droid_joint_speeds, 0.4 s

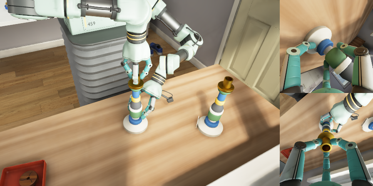R joints 112 12 -104 93 -97 96 -163, 474 -2 267, 0 0 -100, 86 50 0, 25, tips 0 -21 146, 18 10 146, -17 10 146. L joints 45 39 -66 114 -137 57 41, 468 18 62, 28 -69 -67, 93 1 38, 65, tips 0 40 146, 35 -20 147, -35 -20 147. Torso joints 366. Camera 991 -264 724, -65 35 -68, 46 89 2

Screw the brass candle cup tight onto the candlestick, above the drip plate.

[-0.08, 0.01, 0.11, 0.00, -0.14, 0.13, 1.92, 0.93, 0.000, 0.000, 0.000, 0.000, 0.000, 0.000, 0.001, -0.003, -0.001, 0.00, 0.00, 0.00, 0.00, 0.00, 0.00, 0.00, 0.39, 0.000, 0.000, 0.000, 0.000, 0.000, 0.000, 0.000, 0.000, 0.000, -0.001]
